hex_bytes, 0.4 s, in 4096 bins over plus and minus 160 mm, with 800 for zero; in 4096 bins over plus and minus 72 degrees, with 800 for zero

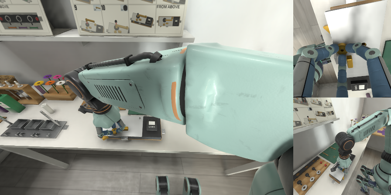R -140 393 197, 0 100 0, 66 0 75, 16, tips 0 -16 146, 14 8 147, -14 8 146. Base. Head 3 45. Camera 468, 0 71 70, 100 0 0

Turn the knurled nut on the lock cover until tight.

8047FC8018017FFD5FE2C800800800800800800800800800800800800800800
